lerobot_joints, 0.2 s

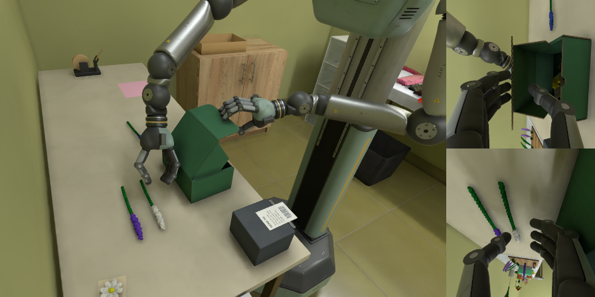R joints 64 9 -102 38 -35 13 -57, 670 -19 59, 19 47 -86, -98 4 -19, 33, tips 0 -26 145, 23 24 147, 0 25 147, -23 24 146. L joints -2 19 -72 104 54 -13 6, 441 -40 190, 93 -30 -23, -22 6 -97, 29, tips 0 22 145, 23 -25 146, 0 -24 146, -23 -24 146. Torso joints 921. Base. Camera 840 545 602, -46 -67 -59, -86 50 10
{"right_j1.pos": 63.5, "right_j2.pos": 8.6, "right_j3.pos": -102.0, "right_j4.pos": 38.2, "right_j5.pos": -35.0, "right_j6.pos": 13.4, "right_j7.pos": -57.0, "right_grip.pos": 26, "right_thumb_x.pos": 0.0, "right_thumb_y.pos": -25.7, "right_thumb_z.pos": 144.9, "right_index_x.pos": 23.0, "right_index_y.pos": 24.4, "right_index_z.pos": 146.7, "right_middle_x.pos": 0.0, "right_middle_y.pos": 25.0, "right_middle_z.pos": 146.6, "right_ring_x.pos": -23.0, "right_ring_y.pos": 23.8, "right_ring_z.pos": 146.2, "left_j1.pos": -2.5, "left_j2.pos": 18.7, "left_j3.pos": -72.4, "left_j4.pos": 104.0, "left_j5.pos": 54.2, "left_j6.pos": -13.0, "left_j7.pos": 6.3, "left_grip.pos": 23, "left_thumb_x.pos": 0.0, "left_thumb_y.pos": 22.4, "left_thumb_z.pos": 145.0, "left_index_x.pos": 23.0, "left_index_y.pos": -25.5, "left_index_z.pos": 146.0, "left_middle_x.pos": 0.0, "left_middle_y.pos": -24.1, "left_middle_z.pos": 146.2, "left_ring_x.pos": -23.0, "left_ring_y.pos": -23.7, "left_ring_z.pos": 146.0, "t1.pos": 921.4, "forward.pos": 0.0, "left.pos": 0.0, "turn_left.pos": 0.0}

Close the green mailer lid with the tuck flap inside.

{"right_j1.pos": 63.6, "right_j2.pos": 8.6, "right_j3.pos": -102.0, "right_j4.pos": 38.2, "right_j5.pos": -35.0, "right_j6.pos": 13.3, "right_j7.pos": -57.0, "right_grip.pos": 26, "right_thumb_x.pos": 0.0, "right_thumb_y.pos": -25.9, "right_thumb_z.pos": 144.9, "right_index_x.pos": 23.0, "right_index_y.pos": 23.7, "right_index_z.pos": 146.7, "right_middle_x.pos": 0.0, "right_middle_y.pos": 24.0, "right_middle_z.pos": 146.6, "right_ring_x.pos": -23.0, "right_ring_y.pos": 23.9, "right_ring_z.pos": 146.1, "left_j1.pos": -3.3, "left_j2.pos": 23.2, "left_j3.pos": -72.3, "left_j4.pos": 111.2, "left_j5.pos": 49.9, "left_j6.pos": -17.6, "left_j7.pos": 10.3, "left_grip.pos": 38, "left_thumb_x.pos": 0.0, "left_thumb_y.pos": 34.4, "left_thumb_z.pos": 145.0, "left_index_x.pos": 23.0, "left_index_y.pos": -35.5, "left_index_z.pos": 146.0, "left_middle_x.pos": 0.0, "left_middle_y.pos": -34.2, "left_middle_z.pos": 146.2, "left_ring_x.pos": -23.0, "left_ring_y.pos": -33.7, "left_ring_z.pos": 146.0, "t1.pos": 921.5, "forward.pos": 0.0, "left.pos": 0.1, "turn_left.pos": 0.0}
